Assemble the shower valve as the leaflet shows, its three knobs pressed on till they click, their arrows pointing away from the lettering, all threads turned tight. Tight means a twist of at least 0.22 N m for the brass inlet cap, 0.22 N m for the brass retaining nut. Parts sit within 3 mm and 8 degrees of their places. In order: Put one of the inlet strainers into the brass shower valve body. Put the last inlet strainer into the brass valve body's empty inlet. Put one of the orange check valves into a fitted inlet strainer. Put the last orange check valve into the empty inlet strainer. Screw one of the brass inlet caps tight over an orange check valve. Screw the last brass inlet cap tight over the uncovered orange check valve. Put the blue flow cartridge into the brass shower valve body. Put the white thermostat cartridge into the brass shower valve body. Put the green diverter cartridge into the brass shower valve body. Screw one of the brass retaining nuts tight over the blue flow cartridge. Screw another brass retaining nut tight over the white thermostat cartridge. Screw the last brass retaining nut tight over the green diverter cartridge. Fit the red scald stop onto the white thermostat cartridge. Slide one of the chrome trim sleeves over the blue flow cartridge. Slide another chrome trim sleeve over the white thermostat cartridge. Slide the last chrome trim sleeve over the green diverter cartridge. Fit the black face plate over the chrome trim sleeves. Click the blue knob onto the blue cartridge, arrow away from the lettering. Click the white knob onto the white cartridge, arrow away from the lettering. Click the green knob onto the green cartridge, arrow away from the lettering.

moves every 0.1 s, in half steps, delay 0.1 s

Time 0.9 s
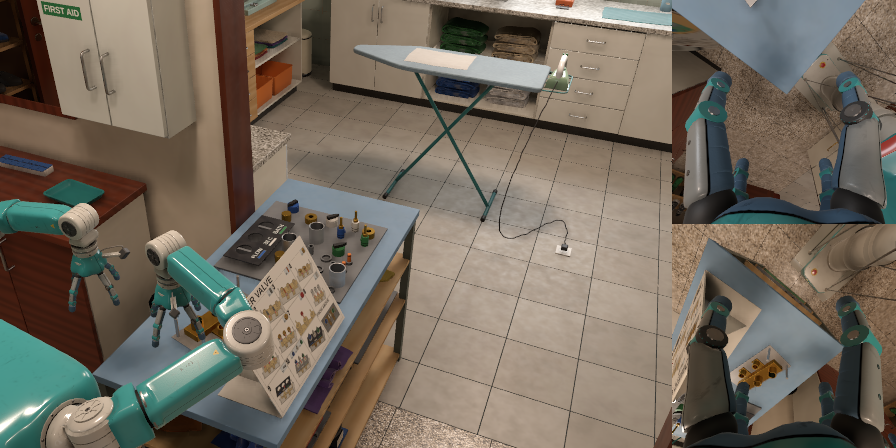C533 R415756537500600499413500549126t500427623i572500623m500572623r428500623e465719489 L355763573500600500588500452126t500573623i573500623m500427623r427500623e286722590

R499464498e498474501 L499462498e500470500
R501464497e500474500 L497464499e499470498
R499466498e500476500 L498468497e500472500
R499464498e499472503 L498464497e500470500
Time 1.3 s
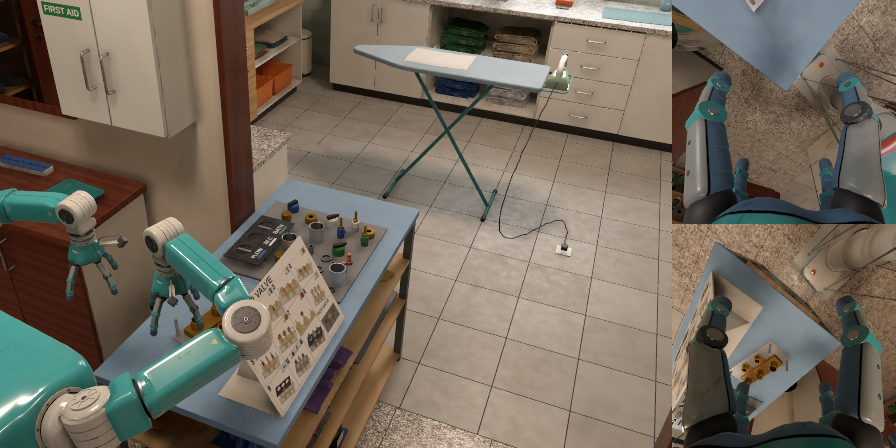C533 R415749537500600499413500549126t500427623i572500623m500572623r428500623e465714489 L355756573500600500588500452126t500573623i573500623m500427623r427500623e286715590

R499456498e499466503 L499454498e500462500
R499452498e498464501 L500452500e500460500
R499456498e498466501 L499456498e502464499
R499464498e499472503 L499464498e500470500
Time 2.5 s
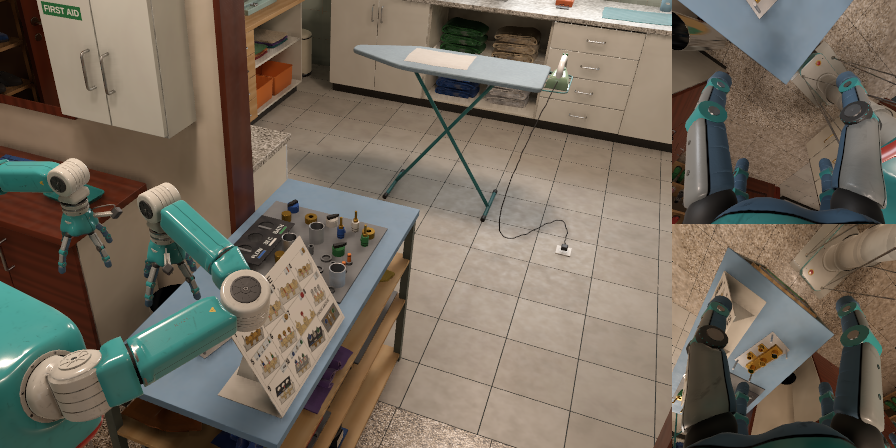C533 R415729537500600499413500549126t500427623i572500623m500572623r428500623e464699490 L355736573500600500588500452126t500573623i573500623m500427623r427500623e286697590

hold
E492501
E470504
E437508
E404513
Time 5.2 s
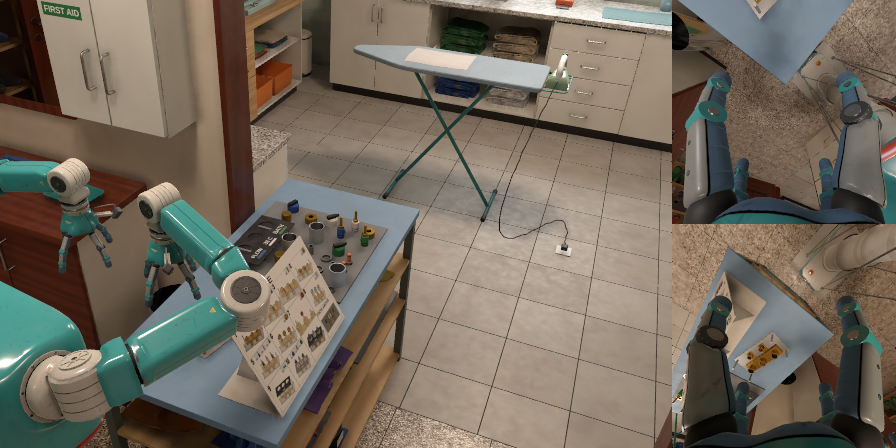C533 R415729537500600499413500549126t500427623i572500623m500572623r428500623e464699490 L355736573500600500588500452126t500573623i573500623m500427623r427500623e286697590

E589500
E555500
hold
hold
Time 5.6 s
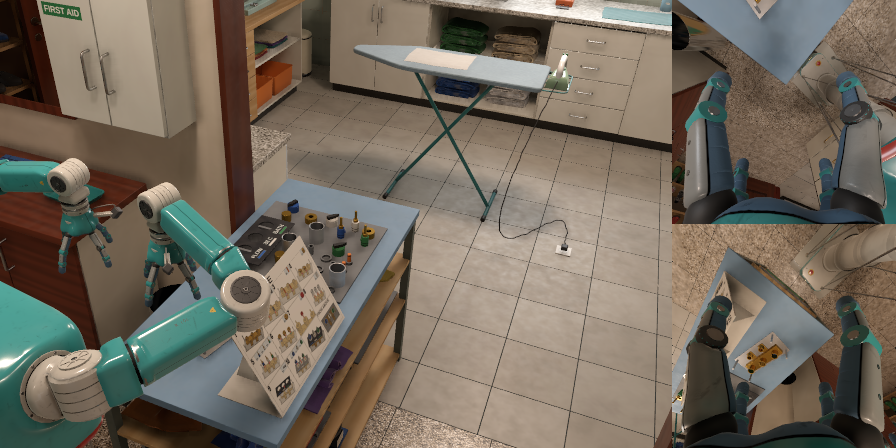C533 R415729537500600499413500549126t500427623i572500623m500572623r428500623e464699490 L355736573500600500588500452126t500573623i573500623m500427623r427500623e286697590

hold
hold
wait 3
B500500497
B500500491
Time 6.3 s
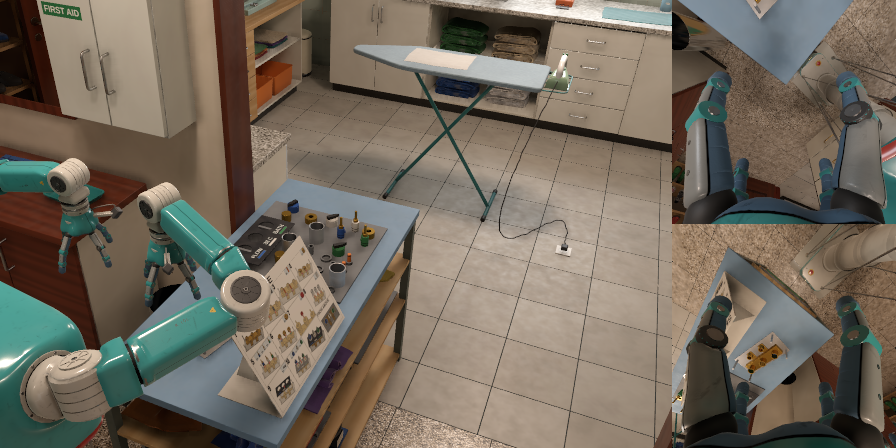C533 R415729537500600499413500549126t500427623i572500623m500572623r428500623e464699490 L355736573500600500588500452126t500573623i573500623m500427623r427500623e287697590

B500500483
B500500475
R499496496 L499496496 B500499468
B500498463
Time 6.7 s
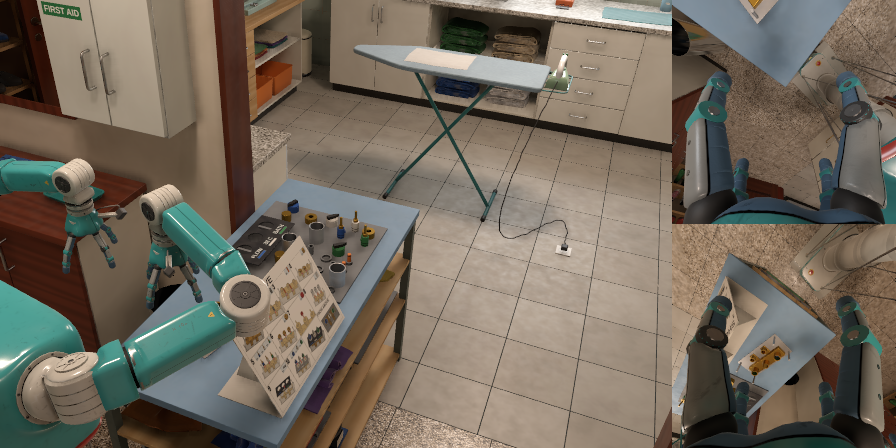C533 R418729533500600499415500553126t500427623i572500623m500572623r428500623e465699482 L360736572500600500585500447126t500573623i573500623m500427623r427500623e294697593

R501498498 L502498500 B500496458
B500495451
B500494446
B500492442
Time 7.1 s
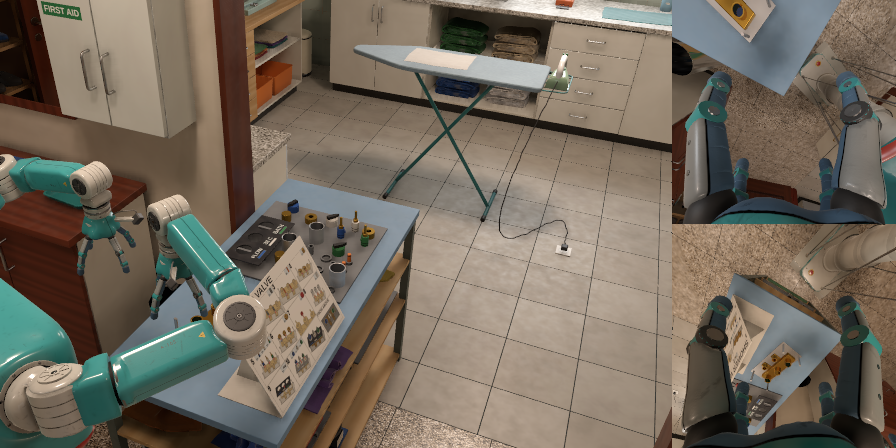C533 R425729522500600499423500564126t500427623i572500623m500572623r428500623e464699464 L372736569500600500577500436126t500573623i573500623m500427623r427500623e311697599

L499498498 B500489437
B501487432
R501498497 B502485428
B502483425
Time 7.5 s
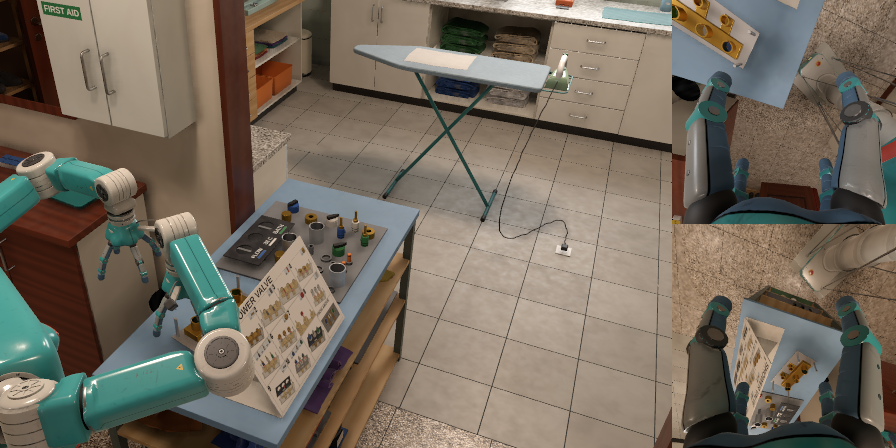C533 R430729508500600499435500576126t500427623i572500623m500572623r428500623e460699447 L387736563500600500565500424126t500573623i573500623m500427623r427500623e329697602

B503480424
B503477423
R502498499 L503498497 B503475426
B503472426
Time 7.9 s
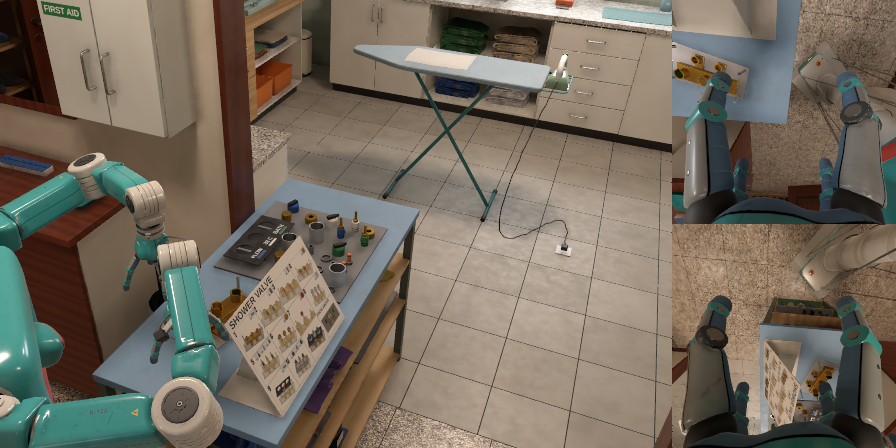C533 R436729483500600500458500591126t500427623i572500623m500572623r428500623e446699413 L409736548500600500542500409126t500573623i573500623m500427623r427500623e368697601

B503469426
B503466431
B503463435
B503460438
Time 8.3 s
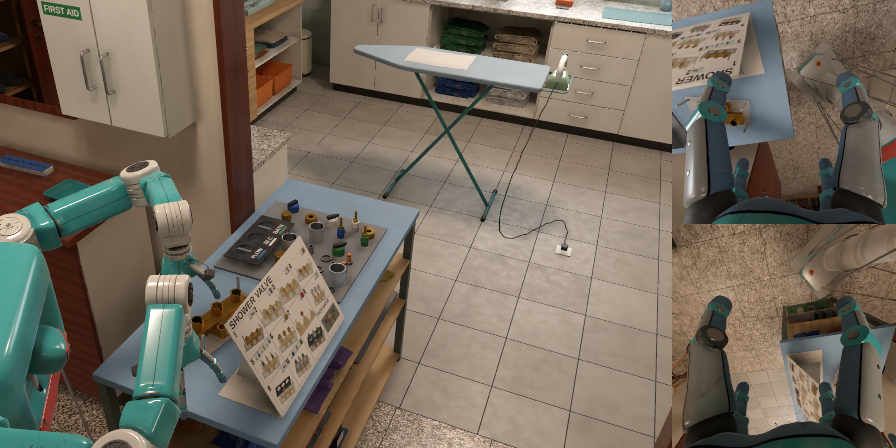C533 R436729462499600500481500598126t500427623i572500623m500572623r428500623e432699394 L425736531500600500520500402126t500573623i573500623m500427623r427500623e394697594

B502457442
B501454445
B501451449
B500449453
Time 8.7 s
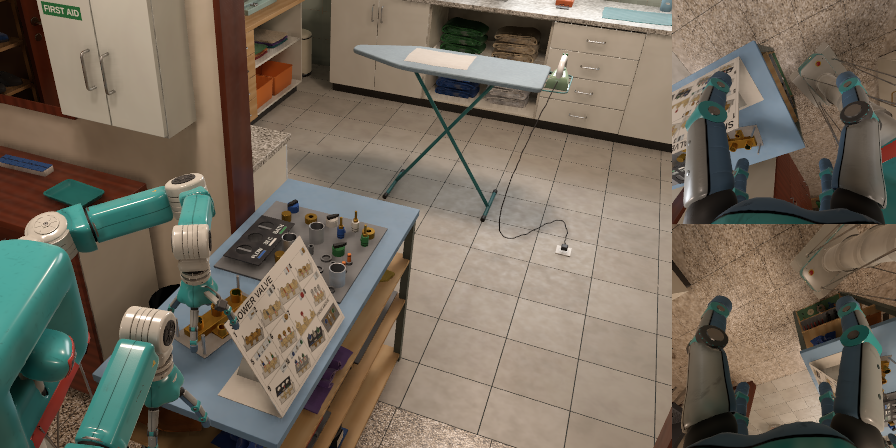C533 R431729439499600500507500600126t500427623i572500623m500572623r428500623e407699373 L439736508500600500493500400126t500573623i573500623m500427623r427500623e428697575

R500498500 B500446457
B500444460
B499441466
B498439472
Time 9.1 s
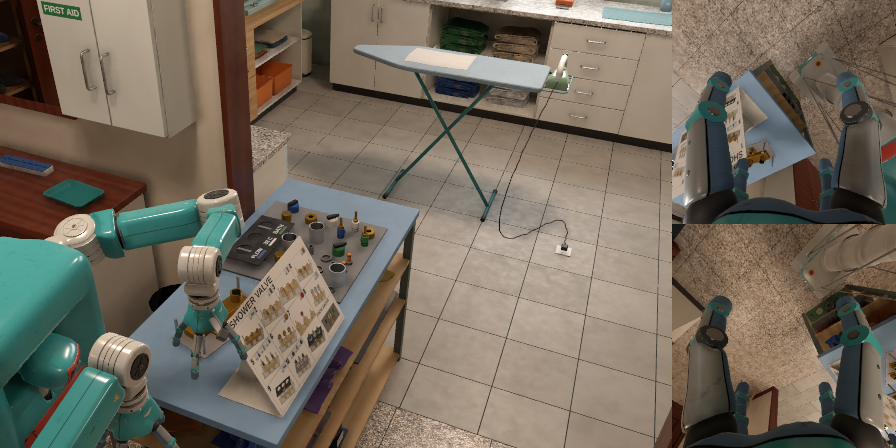C533 R425729423499600500526500597126t500427623i572500623m500572623r428500623e389699363 L445736491500600500474500403126t500573623i573500623m500427623r427500623e447697559

B498437478
L498496502 B498435485
B498434491
L498498502 B497432497
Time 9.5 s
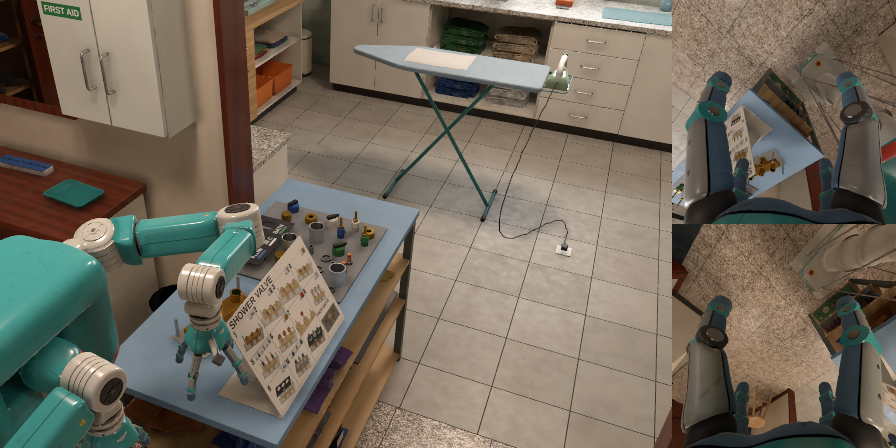C533 R420729415499600500537500593126t500427623i572500623m500572623r428500623e380699360 L448736480500600500464500407126t500573623i573500623m500427623r427500623e455697549

B496431501
B495432491
L494496502 B496434473
B504434477
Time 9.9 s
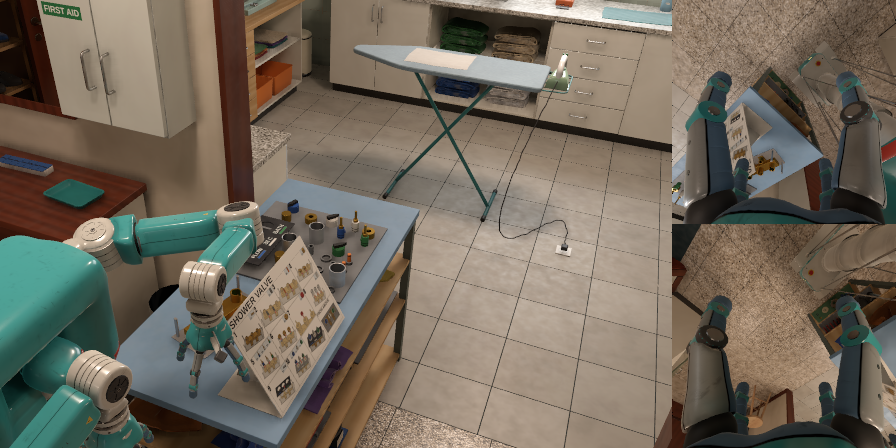C533 R420728417499600500536501593126t500427623i572500623m500572623r428500623e378699360 L447735481500600500464500407126t500573623i573500623m500427623r427500623e456697548

B515433497
B525434518
R507498509 B533435522
B541436523
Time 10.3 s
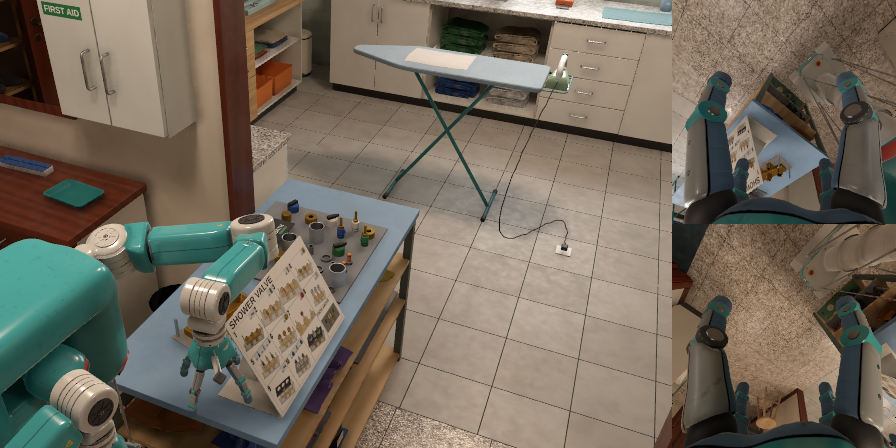C533 R422729407499600500542500591126t500427623i572500623m500572623r428500623e378699355 L453736470500600500458500409126t500573623i573500623m500427623r427500623e465697540

B549437523
L502498498 B557438523
B563439523
B567440524
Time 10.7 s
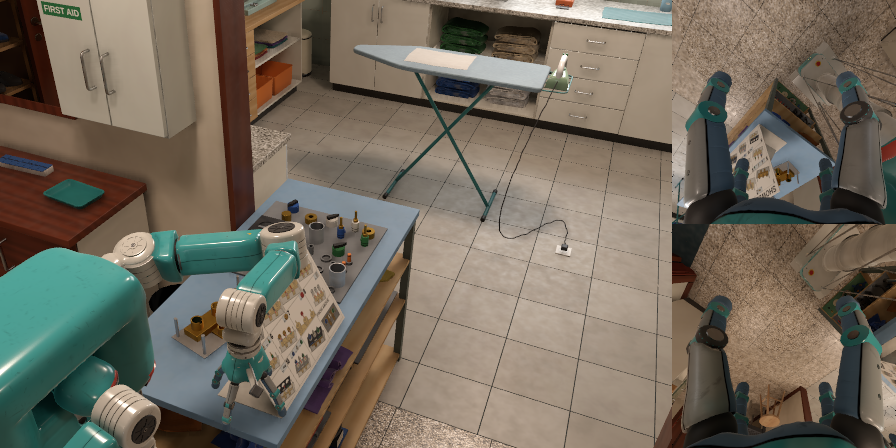C533 R443729398499600500542500591126t500427623i572500623m500572623r428500623e403699344 L474736461500600500458500409126t500573623i573500623m500427623r427500623e489697529

R498496500 B570441524
L498498500 B572443524
B572444525
B570445525
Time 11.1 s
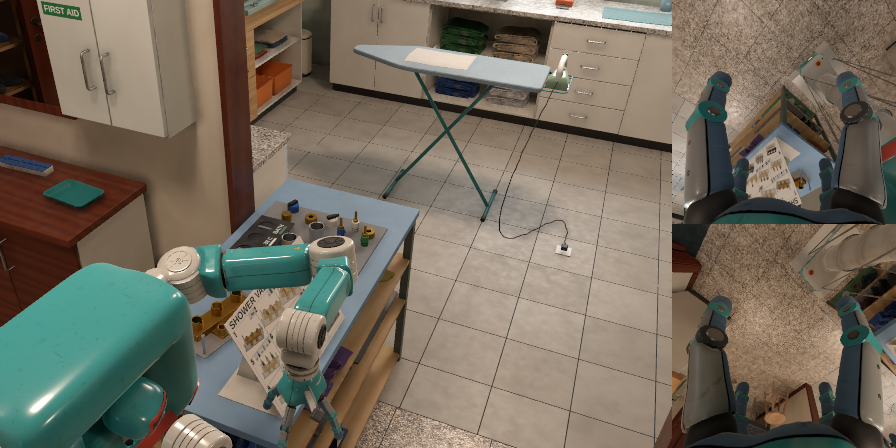C533 R466729387499600500542500591126t500427623i572500623m500572623r428500623e423699335 L497735450500600500458500409126t500573623i573500623m500427623r427500623e509697519

B567446525
B563447525
B557448525
B550449526
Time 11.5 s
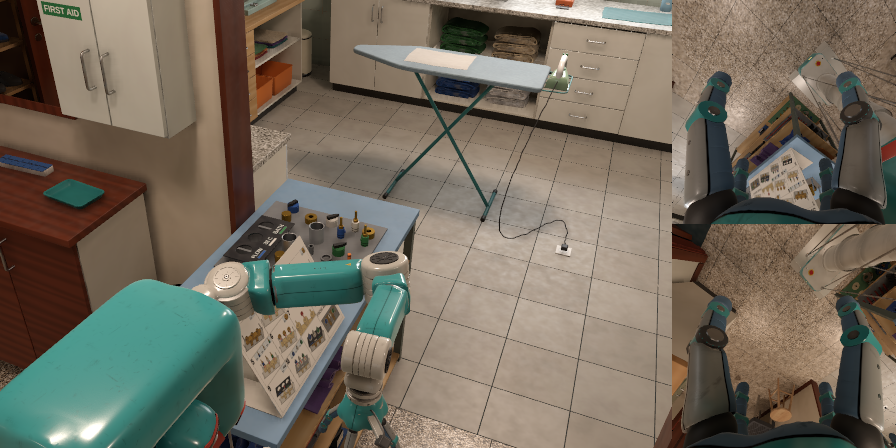C533 R495729374499600500542500591126t500427623i572500623m500572623r428500623e453699321 L526736437500600500458500409126t500573623i573500623m500427623r427500623e540697505

B542450526
B533450526
B524451526
B515451526
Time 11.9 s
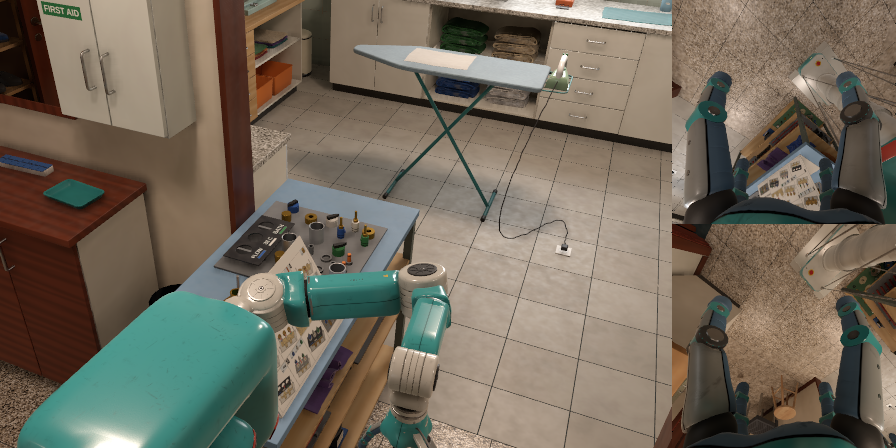C533 R509729367499600500542500591126t500427623i572500623m500572623r428500623e466699315 L540736430500600500458500409126t500573623i573500623m500427623r427500623e552697499

B508451527
B506451531
B508452529
R500498500 B513453533
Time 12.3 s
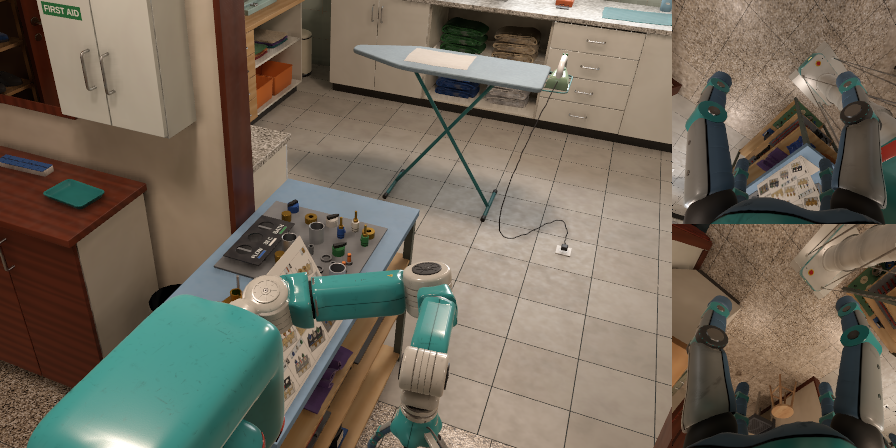C533 R513728368499600500540500592126t500427623i572500623m500572623r428500623e472699314 L542735432500600500461500408126t500573623i573500623m500427623r427500623e553697501

B518453545
B522454558
L500498506 B525456566
R498496504 B528458572
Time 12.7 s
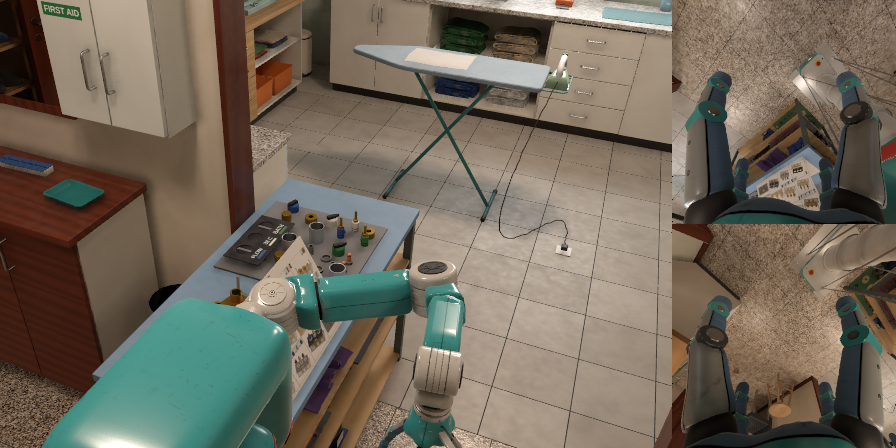C533 R522729368499600500535500594126t500427623i572500623m500572623r428500623e483699313 L549736433500600500465500406126t500573623i573500623m500427623r427500623e555697503

B532461577
R504500500 L502498500 B536464585
B539466591
B540469595
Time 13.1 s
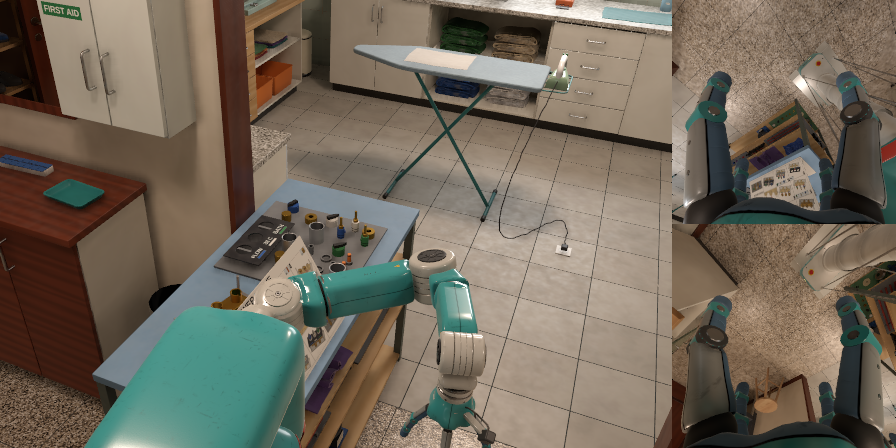C533 R543729375499600500522500598126t500427623i572500623m500572623r428500623e512699315 L560736443500600500478500402126t500573623i573500623m500427623r427500623e557697514

B542473597
B544477600
R501498502 B546481604
L501500503500498500500 B547485608
